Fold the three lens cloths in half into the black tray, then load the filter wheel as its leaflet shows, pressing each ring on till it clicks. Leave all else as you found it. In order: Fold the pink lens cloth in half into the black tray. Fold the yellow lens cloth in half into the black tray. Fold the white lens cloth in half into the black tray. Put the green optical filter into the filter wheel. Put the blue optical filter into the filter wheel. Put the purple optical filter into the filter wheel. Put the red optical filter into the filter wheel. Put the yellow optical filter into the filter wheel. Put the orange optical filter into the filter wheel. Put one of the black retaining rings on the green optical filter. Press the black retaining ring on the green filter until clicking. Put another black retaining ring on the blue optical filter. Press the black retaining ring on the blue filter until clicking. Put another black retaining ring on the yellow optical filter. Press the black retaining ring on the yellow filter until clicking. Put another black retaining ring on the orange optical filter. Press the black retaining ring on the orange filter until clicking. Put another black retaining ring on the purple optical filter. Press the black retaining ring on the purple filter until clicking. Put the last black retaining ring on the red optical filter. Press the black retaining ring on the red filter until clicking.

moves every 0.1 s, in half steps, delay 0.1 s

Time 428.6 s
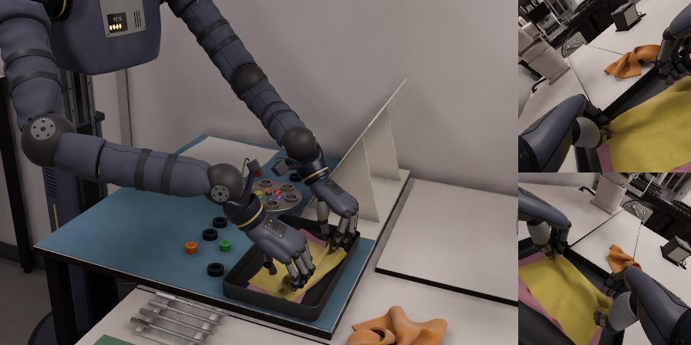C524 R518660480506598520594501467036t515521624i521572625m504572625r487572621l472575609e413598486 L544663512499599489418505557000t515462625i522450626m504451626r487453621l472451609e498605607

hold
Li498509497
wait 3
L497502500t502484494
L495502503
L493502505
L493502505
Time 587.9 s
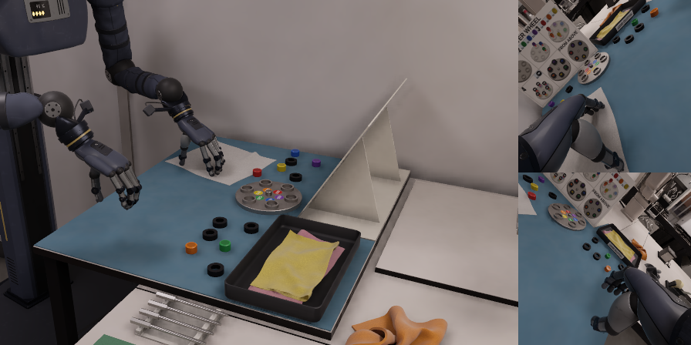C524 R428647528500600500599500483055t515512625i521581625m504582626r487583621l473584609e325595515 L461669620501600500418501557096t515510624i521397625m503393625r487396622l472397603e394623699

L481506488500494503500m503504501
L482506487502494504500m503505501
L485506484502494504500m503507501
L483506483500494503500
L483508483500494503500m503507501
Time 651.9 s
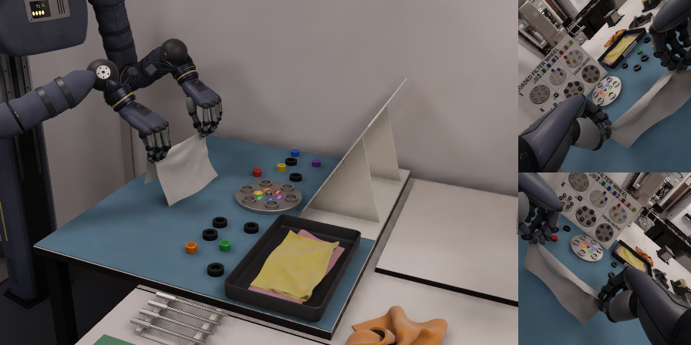C524 R442640574505600505594497467000t515542623i521556625m504556624r488551621l473554609e348615542 L467639614503600497423504563000t515458622i521445625m504447624r488450622l472447609e403625689

R502488494 L500488494
R501490496 L500488494
R501490496 L501490496502500501500
R501492496 L500494497
R501494496 L500494497
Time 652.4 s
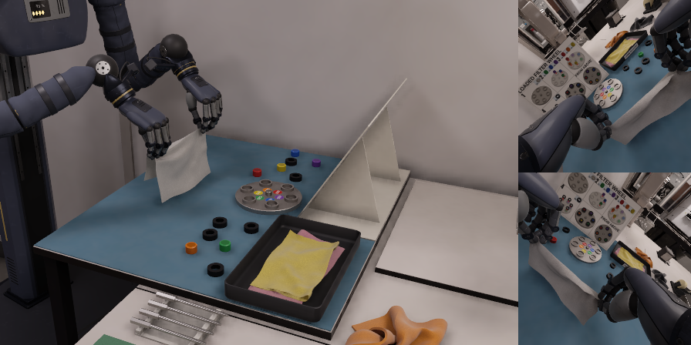C524 R443637572505600505594497467000t515542623i521556625m504556624r488551621l473554609e349614541 L467637613502600497422504563000t515458622i521445625m504447624r488450622l472447609e405625687

R500494497500498503500 L500494497
R500494497 L500494497
R503494497500500500500 L500494497
hold
R500498500 L501498498
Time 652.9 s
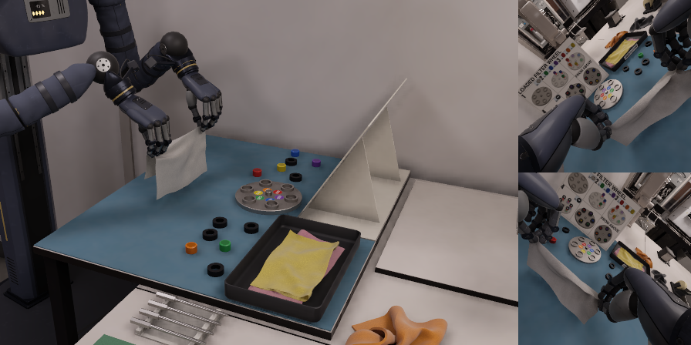C524 R443636571504600505595498468000t515542623i521556625m504556624r488551621l473554609e350614540 L467635612502600497422503563000t515458622i521445625m504447624r488450622l472447609e406625686

hold
hold
hold
hold
hold
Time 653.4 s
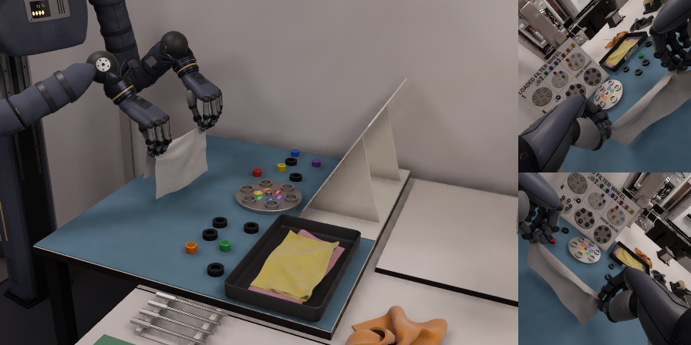C524 R443636572504600505595498468000t515542623i521556625m504556624r488551621l473554609e350614540 L467635612502600497422503563000t515458622i521445625m504447624r488450622l472447609e406625685

hold
hold
R500498497 L500498497500498500500
R501494496 L501496496
R501494493 L500494494
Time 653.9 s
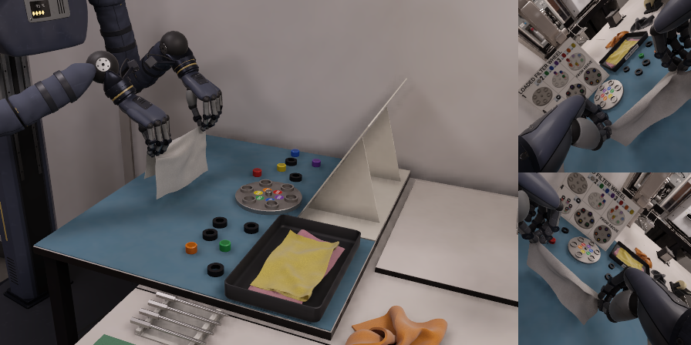C524 R443635571504600505595498468000t515542623i521556625m504556624r488551621l473554609e350613540 L467635611502600497422503562000t515458622i521445625m504447624r488450622l472447609e406626685

R501494493500498500500 L500494494e517498505
R501494493 L501494496e525496511
R504492493 L502494494e523494507
R504494493 L501492493499500502500e514496499
R502494491 L501492493e509498492
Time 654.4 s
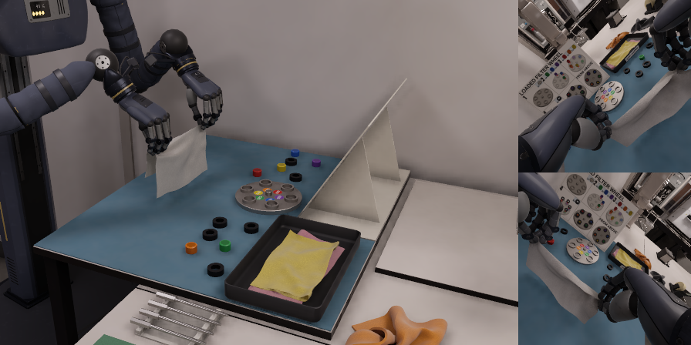C524 R444633569504600505595498469000t515542623i521556625m504556624r488551621l473554609e351613539 L467633610502600497421503562000t515458622i521445625m504447624r488450622l472447609e411625686

R501492490 L499492492500498500500e508500488
R501490490500498500500 L501492490
R502492489 L501492490
R502492489 L502490489
R502492489 L502490489500498500500
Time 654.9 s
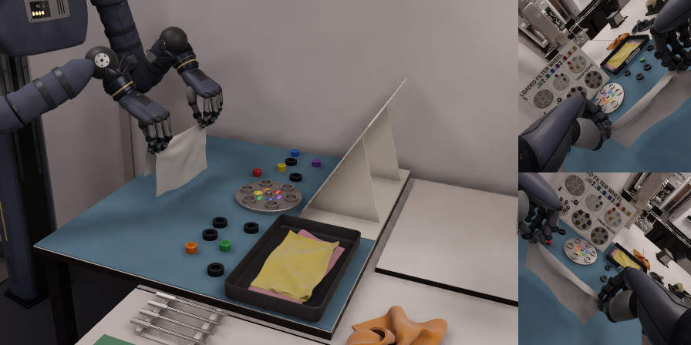C524 R444631566504600505595498470000t515542623i521556625m504556624r488551621l473554609e351611537 L468631607502600497421503561000t515458622i521445625m504447624r488450622l472447609e413625682

R503490487500498500500 L502492489
R503492484 L501494487
R505494483 L500492484
R503496481 L500494482502498501500e515498483
R503494481500498500500 L500496482e521496489
